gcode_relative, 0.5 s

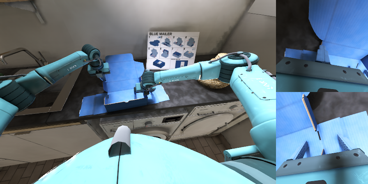R 528 -107 18, 46 0 -89, 0 -100 0, 100. L 610 144 90, 27 0 -96, 7 -100 2, 0. Base. Head -8 47. Camera 105 -11 479, 68 -9 -73, -14 -99 0

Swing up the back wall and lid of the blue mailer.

T1 G91 G1 X-0.1 Y0.3 Z0.8 A-0.2 B0.2 C-0.2 S100.3
T2 G91 G1 X-29.9 Y3.3 Z8.5 A0.4 B-0.5 C0.0 S0.0
